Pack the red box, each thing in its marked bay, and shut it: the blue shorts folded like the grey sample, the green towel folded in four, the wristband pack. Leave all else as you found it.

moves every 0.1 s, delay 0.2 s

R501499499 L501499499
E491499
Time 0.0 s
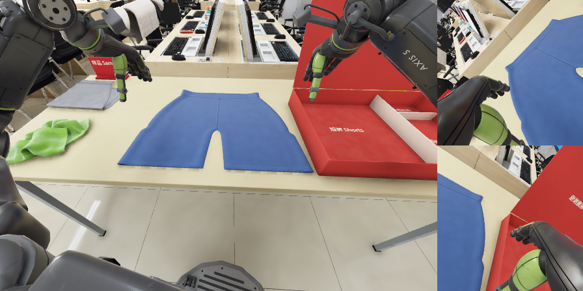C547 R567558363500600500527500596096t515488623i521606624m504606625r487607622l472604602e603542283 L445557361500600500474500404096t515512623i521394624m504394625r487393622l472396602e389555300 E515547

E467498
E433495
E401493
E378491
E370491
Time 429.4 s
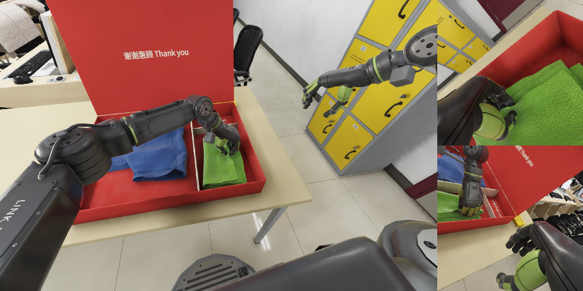C549 R574575352493600505424491564044t514518624i521577625m504577625r487577622l473579609e629549271 L508623349488599497402487482000t516455619i520442623m504439623r488438622l473436609e435563298 E484549

L498500499500500501500t501487494i499512496m500506498l500503500
L499499499t500492497i499509497m501505499r500503500
Lt500495499i500508498m501503500l500502500
Lm501504499r500502500
Lt500494498l500502500
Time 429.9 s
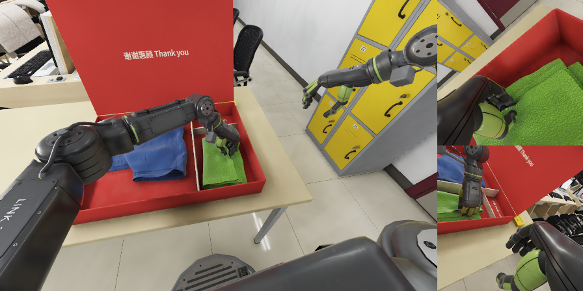C549 R574575352493600505424491564044t514518624i521577625m504577625r487577622l473579609e629549271 L507623349485599497403484483000t517454620i521442624m503439624r488442622l473441609e436562298 E484549

L500500498t500490496i499510497m500506498r500502500
L501500498t501484492i499514495m500508497
Lt502479489i499517493m500509497
L501500499t503476487i499518492m501509496
Lt503475486i498518492m501509496l500501500
Li497518492m501510496r500501500
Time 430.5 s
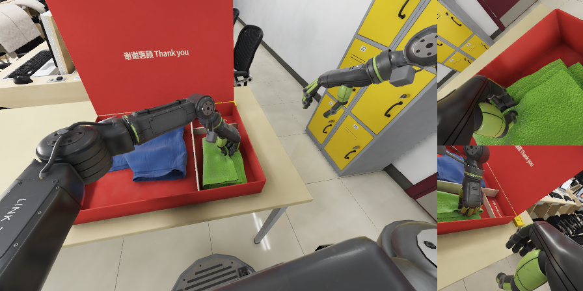C549 R574575352493600505424491564044t514518624i521577625m504577625r487577622l473579609e629549271 L508623349485599497403484482000t517454621i522443625m504441625r487445622l473443609e436562298 E484549

Lt502475486i497519492l500502500
Lr500501500
Li496519492m500510496r500501500
Lt501475486m500510496r500502500l499501500
hold
Li498519492l500501500
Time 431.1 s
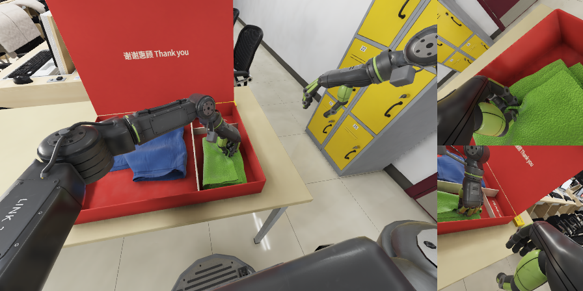C549 R574575352493600505424491564044t514518624i521577625m504577625r487577622l473579609e629549271 L508623349485599497403484483000t518452621i526444625m504444624r488447622l473445609e437562298 E484549

Lt504475485i499520491l500501500
Lm501509496r500501500
L500499499l500501500
L500497499i501521491
L500496499500500499500
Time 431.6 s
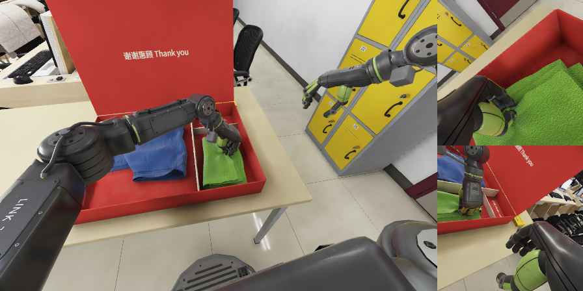C549 R574575352493600505424491564044t514518624i521577625m504577625r487577622l473579609e629549271 L508623349485599497403484483000t514452621i519444625m503445624r488448622l472446609e437562298 E484549

L501494499500500498500
L501493499t504474485r500501500
L502493499501500498500
L503494498501500498500
L503496498501500498500l500501500
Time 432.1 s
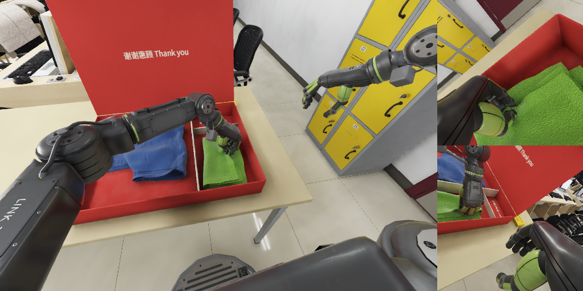C549 R574576352493600505424491564044t514518624i521577625m504577625r487577622l473579609e629549271 L509621349486599497403486483000t516452621i522444625m503445624r487449622l473447609e436562298 E484549

L503498498
L504499498500500498500
L506499498
L506498498
L506498497501499498500
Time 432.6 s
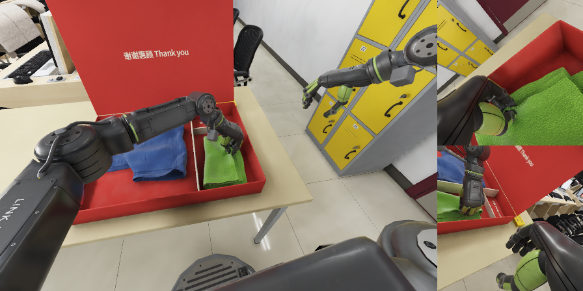C549 R574575352493600505424491564044t514518624i521577625m504577625r487577622l473579609e629549271 L511620349489599498402489483000t516452621i522444625m503445624r487450622l473448609e436562298 E484549

L507498497
L506499497500500498500
L506499497
L505499498
L504498498
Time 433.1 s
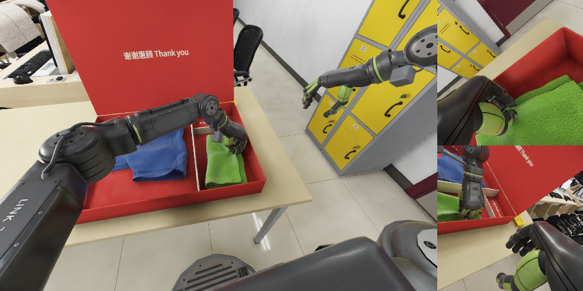C549 R574575352493600505424491564044t514518624i521577625m504577625r487577622l473579609e629549271 L514620348492600498402492482000t516452621i522444625m503445624r487450622l473448609e437563298 E484549

L502498498501500499500
hold
L499499499
hold
hold
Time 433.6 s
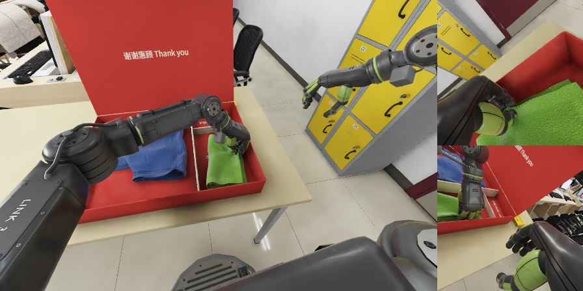C549 R574575352493600505424491564044t514518624i521577625m504577625r487577622l473579609e629549271 L517620347493600499402493482000t516452621i522444625m503445624r487450622l473448609e438563298 E484549

L502500498500500498500
L504500497500500497500
L504500497501500496500m502508496
L506500496501500496500
L504500496500500497500
L503499497
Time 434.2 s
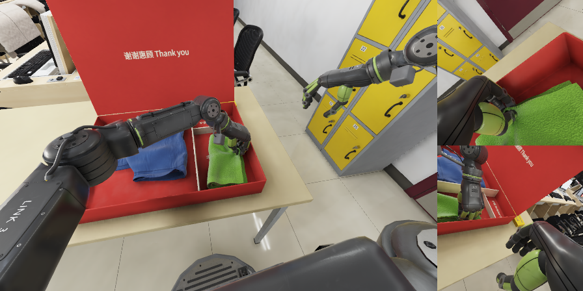C549 R574575352493600505424491564044t514518624i521577625m504577625r487577622l473579609e629549271 L518620347497600499402497482000t516452621i522444625m503445624r487450622l473448609e437565298 E484549

hold
hold
hold
L499498498t503476486i498520491m501508496l500499500
L497498498501500499500t501489494i498512495m501504498r500496500l500496500
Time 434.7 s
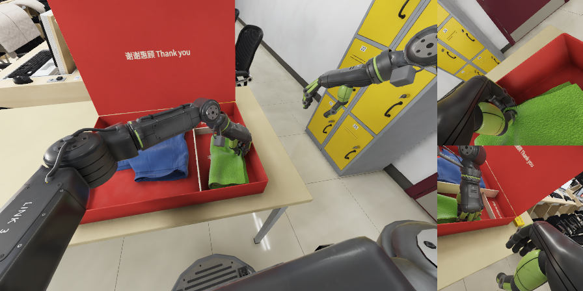C549 R574575352493600505424491564044t514518624i521577625m504577625r487577622l473579609e629549271 L519621347500600499402500482000t516452621i522444625m504445624r487450622l473448609e437566298 E484549

L496498499t500506501i500502499m501498500r500492500l500495500
L496498499501500499500t500515503i502496500m501493501l500490500
L497498499501501498500t499517504i500495500m501492501r500492500l499492500
L497499498t499518504i500494500m501491502r500493500l500493500
L497499498500500499500t499513502i500495500m500493501l500496500
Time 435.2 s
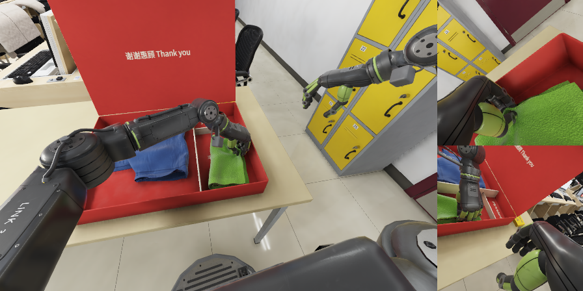C549 R574575352493600505424491564044t514518624i521577625m504577625r487577622l473579609e629549271 L518620346501600500402501482000t516456621i522442626m504444624r488443622l473442609e435566298 E484549

L497499498501500499500t500503500m500494501l500497500
Lt500498499i499499499
L499499499
Li499502499
Lt500495499m500500499r500503500l500504500
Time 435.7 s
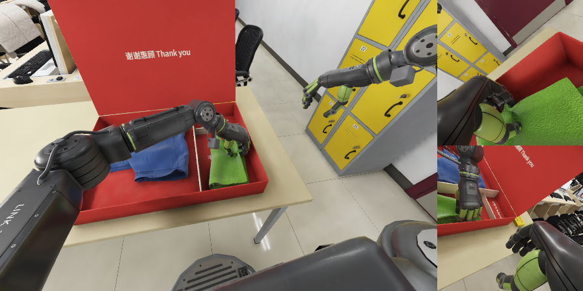C549 R574575352493600505424491564044t514518624i521577625m504577625r487577622l473579609e629549271 L517620346503600501402503483022t515472625i522434626m504435625r487436622l472434609e433567297 E484549

Lt501489497i500506499m500502499
L499497499t502484495i500509498m500504499
L499494499500500499500t501489497i500507499
L499489499500500498500t500495499i499504499m500501500
L499484499500500498500t499503501i499500500m500499500r500498500l500498500
